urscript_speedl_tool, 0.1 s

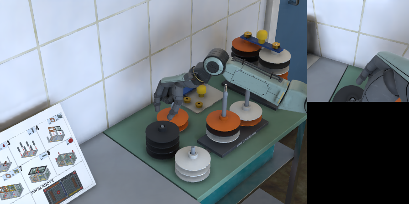R 7 1038 1371, -32 90 -29, -65 1 76, 25, tips 19 25 149, 20 87 150, 8 53 90, -14 48 80. Base. Camera 1213, -2 59 81, 100 3 0

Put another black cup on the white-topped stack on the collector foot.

speedl(in_tool([-0.025, 0.019, 0.091, 0.00, 0.00, 0.00]), a=5)
rq_move(199)
set_thumb([0.000, 0.000, 0.000])
set_index([0.000, 0.000, 0.000])
set_middle([0.000, 0.000, 0.000])
set_ring([0.000, 0.000, 0.000])
set_base([0.000, 0.000, 0.00])
